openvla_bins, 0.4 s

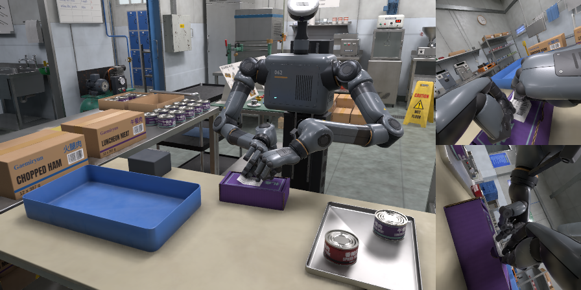R 97 90 1099, -56 77 -30, 13 -28 -95, 0, tips 16 42 124, 24 56 124, 6 53 125, -14 43 56. L 131 108 1060, -40 83 38, 83 16 53, 0, tips 24 -43 81, 23 -47 124, 6 -44 75, -13 -40 67. Base. Camera 1371, -2 -95 -32

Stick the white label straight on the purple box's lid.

128 126 125 128 128 128 10 127 120 129 128 134 128 128 134 129 128 128 128 128 128 128 128 128 128 0 128 128 128 128 128 128 128 128 128 128 128 128 128 128 128
